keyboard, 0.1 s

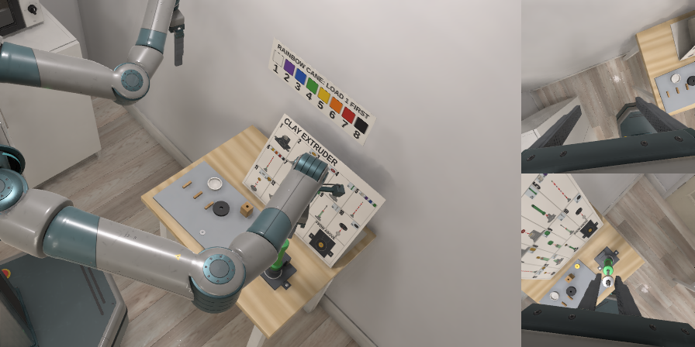R 230 1148 646, 0 100 0, -15 0 -99, 32. L -152 1124 1270, 0 100 0, 52 0 -85, 128. Base. Camera 1434, 11 81 58, 99 -13 0

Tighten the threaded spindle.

R> q4
